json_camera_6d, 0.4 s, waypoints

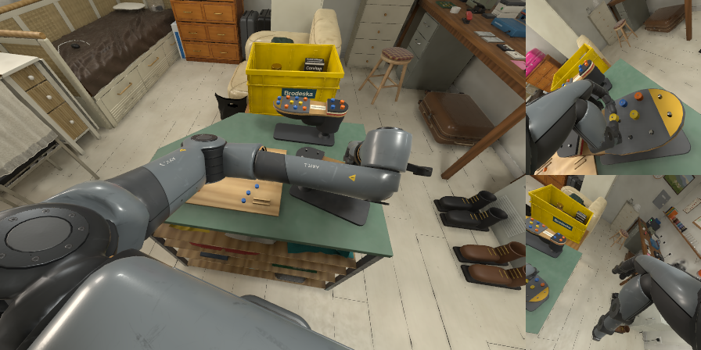R 477 -131 206, 0 61 79, 36 -74 57, 96, tips 17 -13 122, 29 106 123, 6 107 125, -18 107 121. L 263 -7 580, 0 60 80, -24 78 -58, 3, tips 18 -31 108, 25 -57 109, 6 -45 65, -13 -42 58. Base. Head 21 53. Camera 1367, 0 -61 -79
{"right": {"position": [0.477, -0.131, 0.206], "rotation": [-0.933, -0.287, 0.219, 0.361, -0.741, 0.567], "gripper": 0.096, "thumb": [0.017, -0.013, 0.122], "index": [0.029, 0.106, 0.123], "middle": [0.006, 0.107, 0.125], "ring": [-0.018, 0.107, 0.121]}, "left": {"position": [0.263, -0.007, 0.580], "rotation": [0.971, 0.193, -0.141, -0.239, 0.776, -0.583], "gripper": 0.003, "thumb": [0.018, -0.031, 0.108], "index": [0.025, -0.057, 0.109], "middle": [0.006, -0.045, 0.065], "ring": [-0.013, -0.042, 0.058]}, "base": [0.000, 0.000, 0.000], "head": [0.369, 0.918]}

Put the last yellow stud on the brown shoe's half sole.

{"right": {"position": [0.477, -0.131, 0.206], "rotation": [-0.933, -0.287, 0.219, 0.361, -0.741, 0.567], "gripper": 0.096, "thumb": [0.017, -0.013, 0.122], "index": [0.029, 0.106, 0.124], "middle": [0.006, 0.107, 0.125], "ring": [-0.018, 0.107, 0.121]}, "left": {"position": [0.262, -0.004, 0.587], "rotation": [0.971, 0.191, -0.142, -0.237, 0.777, -0.583], "gripper": 0.000, "thumb": [0.019, -0.035, 0.107], "index": [0.025, -0.054, 0.107], "middle": [0.006, -0.045, 0.065], "ring": [-0.013, -0.042, 0.058]}, "base": [0.000, 0.000, 0.000], "head": [0.368, 0.918]}
